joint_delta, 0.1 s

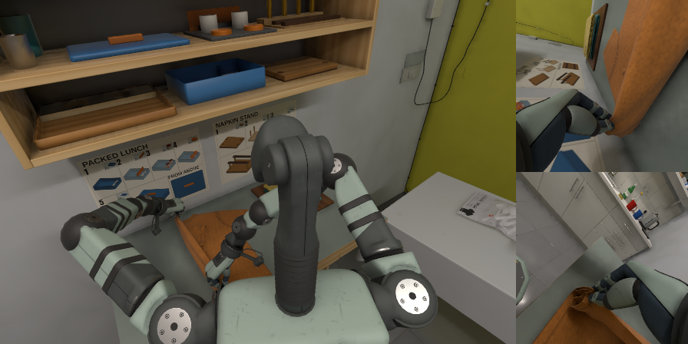R joints 120 -5 62 106 12 -19 -79, 287 173 71, -2 3 -100, -41 91 3, 0, tips 12 30 106, 17 43 106, 1 42 107, -10 39 103. L joints 124 50 25 82 2 -20 -111, 626 350 70, 45 16 -88, -48 88 -8, 0, tips 11 -31 106, 17 -44 106, 4 -43 106, -10 -38 102. Torso joints 664. Base. Camera -225 65 800, 83 -4 -55, -9 -99 -6

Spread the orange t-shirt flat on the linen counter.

R512543500519490477494499t503527489i498484493m503490495r500500500 L520467502503526509518500t504473488i500516493m500508496r500500500
